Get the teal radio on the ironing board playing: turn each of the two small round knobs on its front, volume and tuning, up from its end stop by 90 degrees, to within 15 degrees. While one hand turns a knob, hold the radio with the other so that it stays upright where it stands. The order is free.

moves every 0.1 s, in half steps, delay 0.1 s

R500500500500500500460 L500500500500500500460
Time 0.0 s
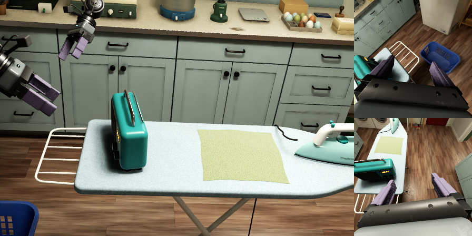C533 R432636463578563501517480404094e315612430 L412662582468563429438542566094e388612695

R512508512499496498460 L510500493500494500460
R530520530497490495460 L526500480498484501460
R547532546495484489500 L540500469498476501500
R559540560493480486500 L553502463497470504460
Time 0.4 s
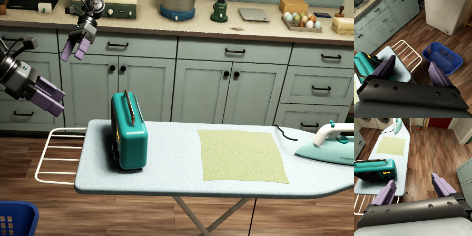C533 R437639468579561504522478405088e318612429 L416662579473562426433542560081e389613695

R560546571495480485460 L557502458497466504466
R555552575497482486469 L559502457496464502500
R546558575499484485500 L560500459496464502500
R538562573500488487500 L558502460496466502500
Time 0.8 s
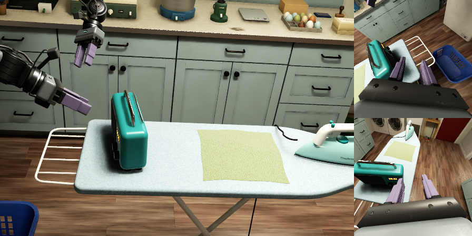C533 R449650483584553514532472410040e331616427 L428663570491560421419542541040e393616691

R528568571501492488500 L558502460496466502500
R519572571502496490500 L558502460498464501500
R508580565504502494500 L558502460498464501500
R497584557504506498500 L559502462496464502500
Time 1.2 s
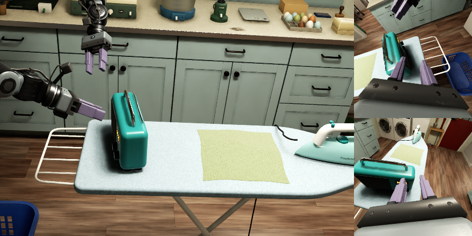C533 R455665498587546518534470411036e343622426 L441663561511559420410541517040e398619685

R486588549504510503500 L557502463497464504500e526500458
R474592542503514505500 L557502463497464504500e527496455
R466584530500514509500 L554500465498468501500
R462572519500514513500 L545502469498472501500
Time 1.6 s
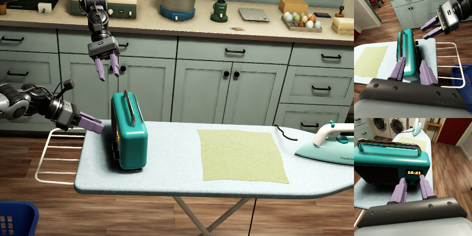C533 R451685509587548512527473408036e355633429 L454664553530558424408538492040e404620676

R468556511499510512500 L535502476498478501500
R481538512499506507500 L524502486498486501500
R491522509 L514500493500492500500
R498510505 L507500496500496500500
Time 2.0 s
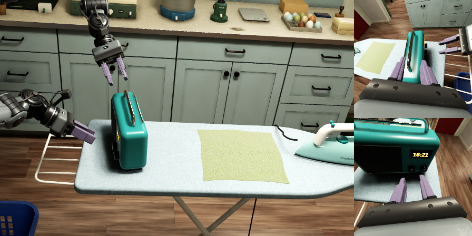C533 R445695512584554506523474406036e359640431 L461664549540557429410537479040e408620669

hold
hold
R503500501498500501500 L502502499
R514506506490500498500 L511506490
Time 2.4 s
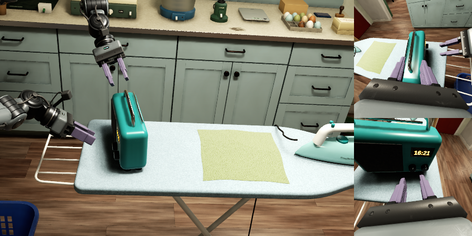C533 R445696512584554506523474406036e360642431 L462664548541557429410537478040e408620668

R526512512481500494500e537534522 L517512480502498499500
R534516510474500493500 L520516477
R539518503472500494500 L521520474
R542522499478500495500 L519522471
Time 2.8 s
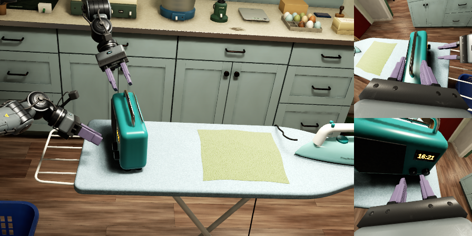C533 R451699514586551498522459411036e367648435 L465667544542558430410538477040e410621664

R544520498484498495500 L517522471499500498500
R535516498 L515518477
R526514498497500499500 L512514483
R517510498 L505508488
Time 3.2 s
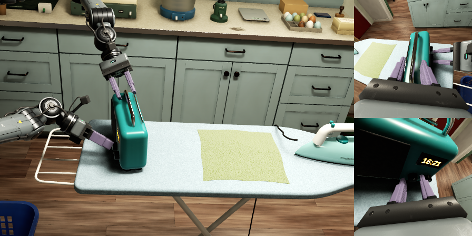C533 R459703513587548494522450416036e374653440 L469671538542557430410538477040e412624658

R511506499 L504506494
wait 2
L500500500
hold
R500500500500500500464 L500500500500500500460
hold
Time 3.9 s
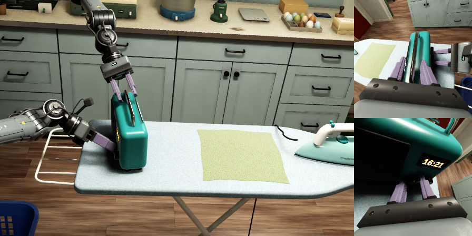C533 R461705513587548493521450416036e374654441 L470672537542557430410538477040e413624656

hold
hold
hold
hold
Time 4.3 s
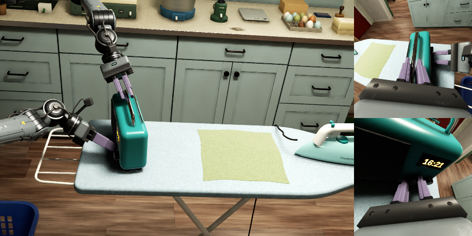C533 R461705513587548493521450416026e374654441 L470672537542557430410538477012e413624656

R500500500503500501500
R500500500513500503500
R500500500523500506500
R498500501530500507500
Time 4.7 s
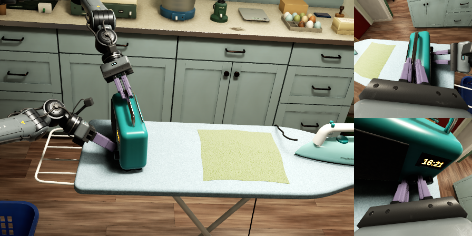C533 R461705513586550497522456413026e371653439 L470672537542557430410538478012e413624656

R498500501536500509500
R498500501538500510500
R498500501538500508500
R499500503538500508500
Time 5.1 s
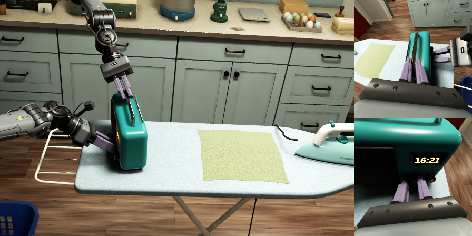C533 R461705513583555509524479405026e367650436 L470672537542557430410538478012e413624656

R499500503538500510500
R499500503538500510500
R499500503536500509500
R499500503536500509500
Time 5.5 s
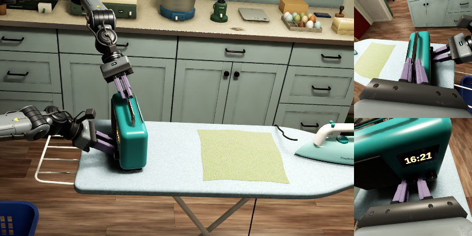C533 R461705514579556525524509403026e364646433 L470672537542557430410538478012e413624656

R499500503538500508500
R499500503538500510500
R499500503537500511500
R499500503536500509500
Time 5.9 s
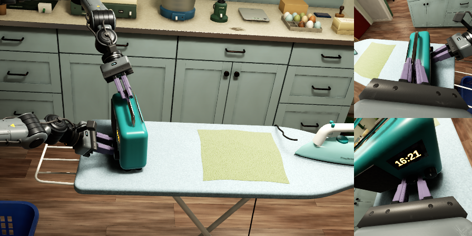C533 R461705514575552541522538410026e360644432 L470672537542557430410538478012e413624656

R499500503538500508500
R500500504538500508500
R500498504536500509500
R500498504537500511500
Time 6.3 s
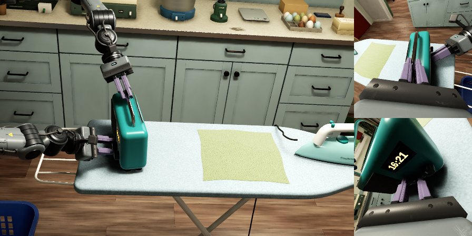C533 R461705514572543555519564425026e358644431 L470672537542557430410538478011e413624656

R500498504537500511500
R499498503533500508500
R499498503528500506500
R499498503515500504500
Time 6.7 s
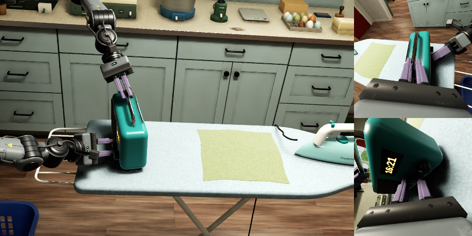C533 R461704514569532565513583445026e358646432 L470672537542557430410538478011e413624656

hold
hold
R500500500
hold
hold
hold
R500500500500500500510
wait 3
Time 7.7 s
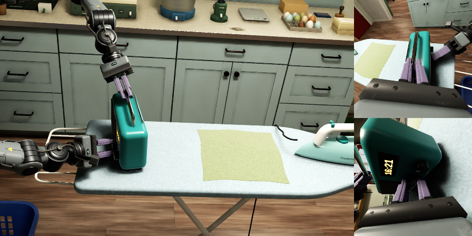C533 R461704514569528567512587451026e358646432 L470672537542558430410538478011e413624656

hold
hold
R497500499495500498500
R487500497482500495500
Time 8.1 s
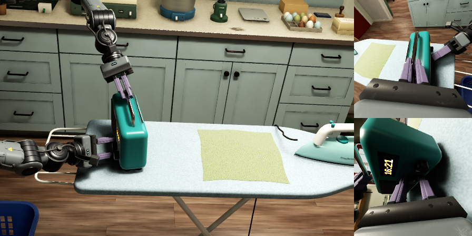C533 R461704515569528567512586451036e358646432 L470672537542558430410538478011e413624656

R479500495472500494500
R477500494467500492500
R479502493462500490500
R486502489462500490500
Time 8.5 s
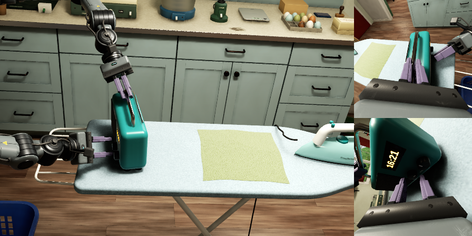C533 R456704513571538559517573433036e355641430 L470672537542558430410538478011e413624656

R493500486462500492500
R499500485462500492500
R505500482462498490500
R505500479462500492500
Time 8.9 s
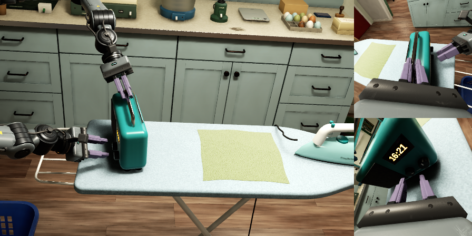C533 R455705510574549547521549415036e354639429 L470672537542558430410538478011e413624656

R506500477462500492500
R506500477464500491500
R506500477463500489500
R505500479462500490500
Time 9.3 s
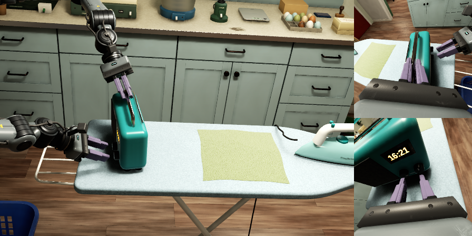C533 R456705505577555532524521405036e355639429 L470672537542558430410538478011e413624656

R505502482462500492500
R506502486462500492500
R508500489462500490500
R513500496462500490500
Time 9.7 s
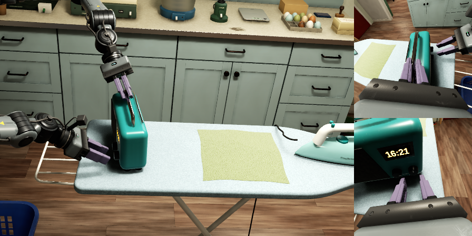C533 R458705501581556516525491404036e357641430 L470672537542558430410538478011e413624656

R516500501464502491500
R520498504464502491500
R521500503464500491500
R521500503469500491500
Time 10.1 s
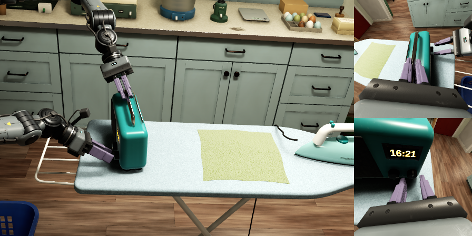C533 R461705501585552500523463410036e362649434 L470672537542558430410538478011e413624656

R517498503477500494500
hold
hold
hold
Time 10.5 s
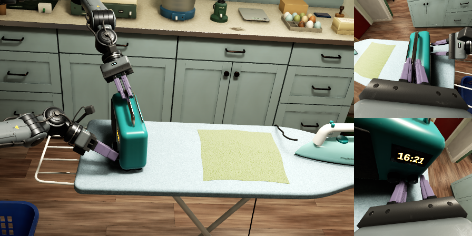C533 R464705502587549494522450416036e365652436 L470672537542558430410538478011e413624656

hold
R500500500500500500464
hold
hold
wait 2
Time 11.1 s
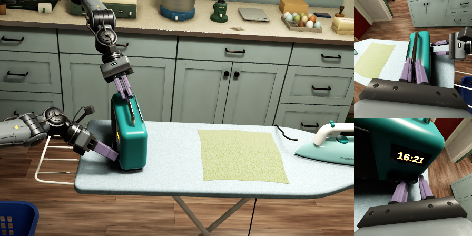C533 R464705502587549494522450416026e365652436 L470672537542558430410538478011e413624656

hold
R500500500504500500500
R500500500515500504500
R501500502525500505500
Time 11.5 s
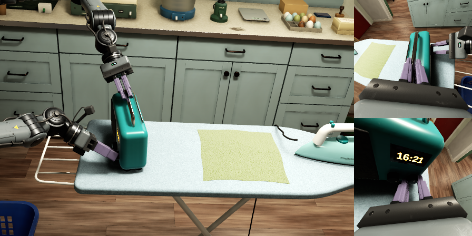C533 R464705502587549495522453415026e364652436 L470672537542558430410538478011e413624656

R501500502533500508500
R501500502538500510500
R501500502538500510500
R501500502536500509500
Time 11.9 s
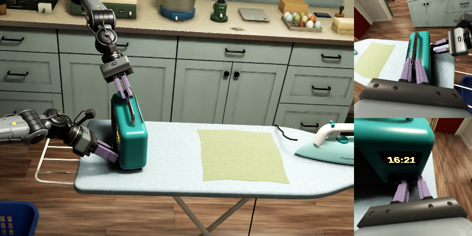C533 R464705502583555509524478405026e362648433 L470672537542558430410538478011e413624656

R501500502536500509500
R501500502538500508500
R501500502538500508500
R501500502538500508500
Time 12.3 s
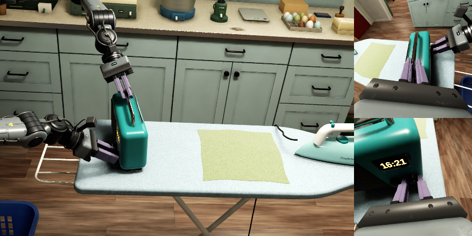C533 R464705502579556526524511404026e358643431 L470672537542558430410538478011e413624656

R501500502538500510500
R502500504536500509500
R502500504536500509500
R500500504538500508500
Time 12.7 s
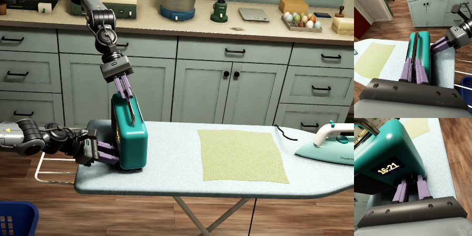C533 R464705503575552540523536410026e356641430 L470672537542558430410538478011e413624656

R500500504538500508500
R500500504538500510500
R500498504537500511500
R500498504536500509500
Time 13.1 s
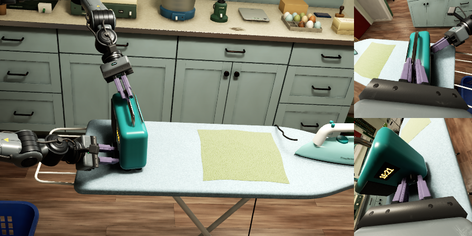C533 R464705503571542556518565427026e355642430 L470672537542558430410538478011e413624656

R502498504538500508500e505504502
R502498504536500509500
R502498504530500507500
R502498504525500505500
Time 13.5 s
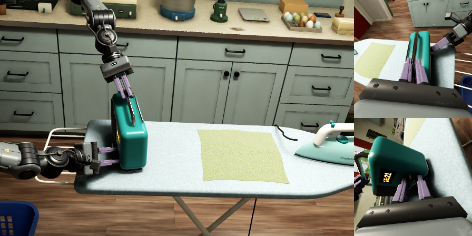C533 R464704503569532565514582444026e356642430 L470672537542558430410538478011e413624656

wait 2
R502500504500500500526 L502500499498498501540
L502500499498498501540
L500500500499500498540
L500500500499500498540
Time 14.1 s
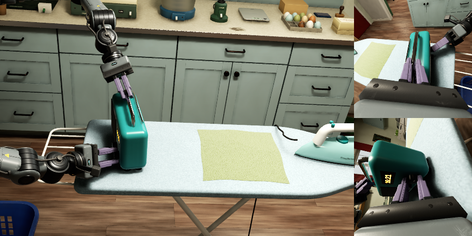C533 R464704503569528567512587452025e356644431 L470672537542558430410538478011e413624655

L502500499498498501540
L502500499498498501540
R499500498 L502500499498500501540
L500500500499500498540
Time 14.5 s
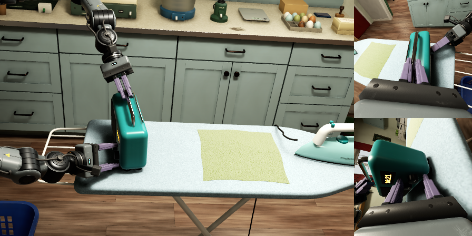C533 R464704504569528567512587452052e356644431 L470672537542558430410538478012e413624655

L500500500499498498529
hold
hold
R489500496495500498500 L496488504
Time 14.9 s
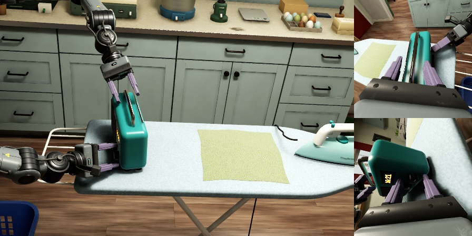C533 R464704504569528567512587452052e356644431 L470672537543557430411538477056e413625656

R476498492487500497500 L491476509
R461494488479500495500 L484460512
R448486485471500492500 L477446516
R444476485467500492500 L470440515
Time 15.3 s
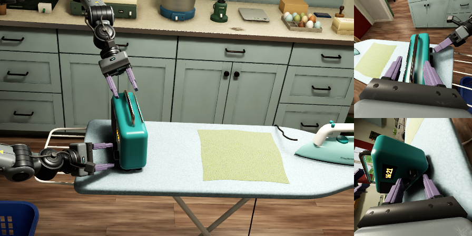C533 R457703502570534563515580441052e351636428 L467666539543557430411538477056e411620659

R446466486467500492500 L466442512
R454462487472500494500 L465450506
R462462490477498494500 L469458504
R475470495482498495500 L477472503
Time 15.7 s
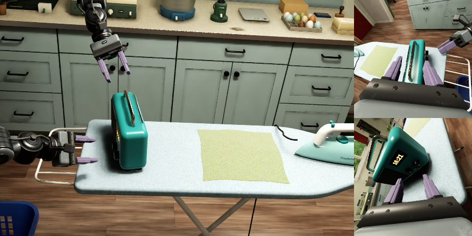C533 R446696499572543554519563425052e343621426 L460654542543557430411538477056e410614663

R487480497490500498500 L487484502
R496490500 L496492500
L497496499
R500500500500500500500
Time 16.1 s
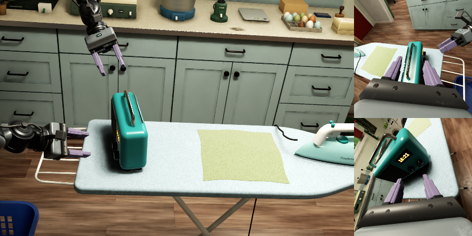C533 R443692498573546551520558421052e341618427 L457650542543557430411538477056e409613663

hold
hold
hold
hold
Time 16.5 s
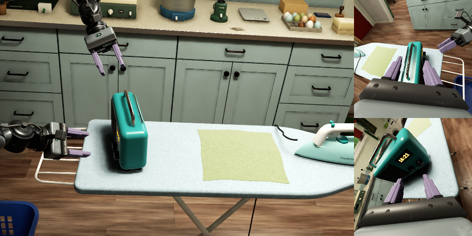C533 R443692498573546551520558421052e341618427 L457650542543557430411538477056e409612663

hold
hold
hold
hold
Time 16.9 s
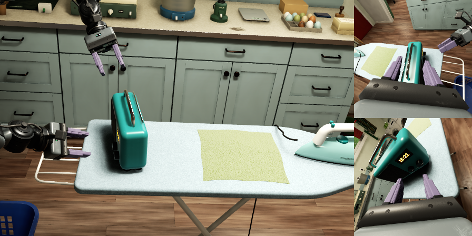C533 R443692498573546551520558421052e341618427 L457650542543557430411538477056e409612663

done
